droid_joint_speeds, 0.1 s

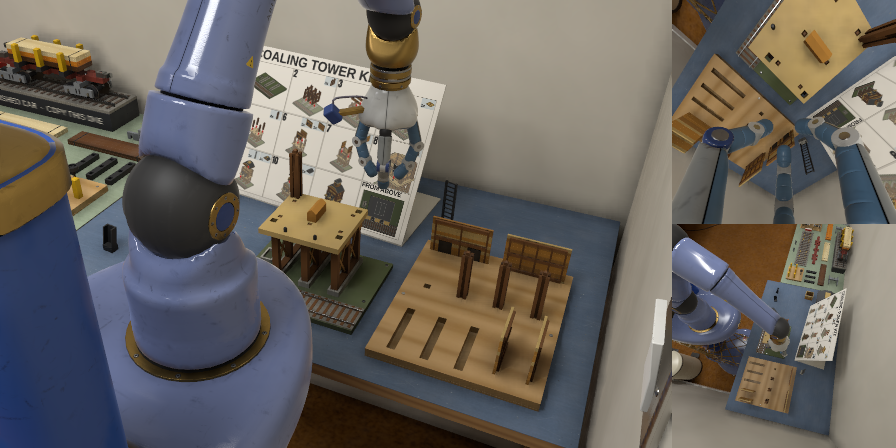R joints 5 26 -3 110 2 44 -25, 488 -60 193, 0 -1 -100, 96 27 0, 30, tips 0 -23 146, 20 11 147, -20 12 147. Torso joints 573. Base. Camera -407 -372 733, 76 33 -56, 41 -91 1

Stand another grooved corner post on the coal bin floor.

[0.57, 0.31, -0.03, -0.15, 0.06, -0.17, -0.63, 0.76, 0.000, 0.000, 0.000, 0.000, 0.000, 0.000, 0.000, 0.000, 0.000, 0.000, 0.000, 0.000, 0.00]
